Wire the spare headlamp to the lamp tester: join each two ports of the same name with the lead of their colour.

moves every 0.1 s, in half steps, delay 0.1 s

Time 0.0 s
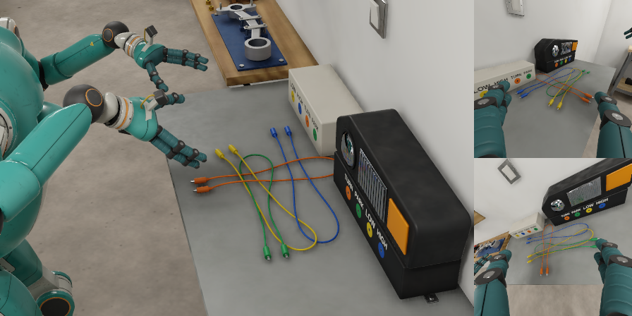C534 R463702581571553547525543413126t500425646i512574647m488574647e388683488 L454732693577522440439502421126t500575645i512426647m488426647e344755742

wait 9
Rt500501500i500499500m500499500 L498500499
R500496500t500509500i500491500m500491500 L486500498
R500490500t500512500i500488500m500488500 L467500495
Rt500511500i500489500m500489500 L444500489
Rt500508499i500490499m500490499 L427502483
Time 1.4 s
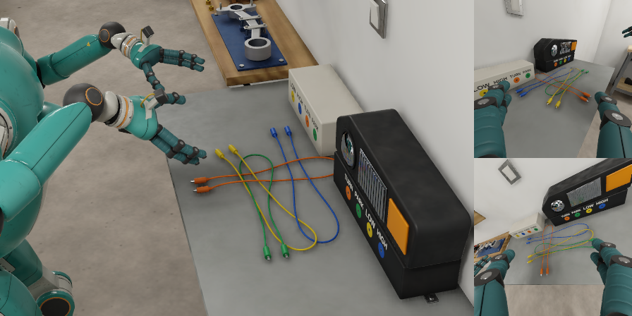C534 R463701581571552547525543413115t500433646i512565647m488565647e388683488 L450732692577522441439502421126t500575645i512426647m488426647e341755742

Rt500507500i500489500m500489500 L437502485
Rt500506500i500489500m500489500 L458500491
Rt500506500i500488500m500488500 L482500496
Rt500507500i500489496m500489496 L496500500
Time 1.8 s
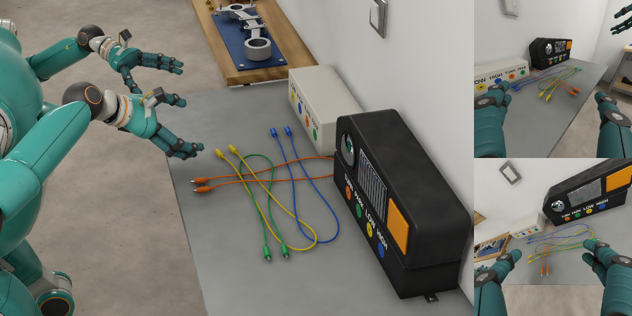C534 R463701581571552547526543413093t500442646i512553647m488553647e388683488 L437733689578522441439502421126t500575645i512426647m488426647e328754740

Rt500508500i500489492m500489492
Rt500508500i500487485m500487485
Rt500509496i500488487m500488487
Rt500509493i500489492m500489492
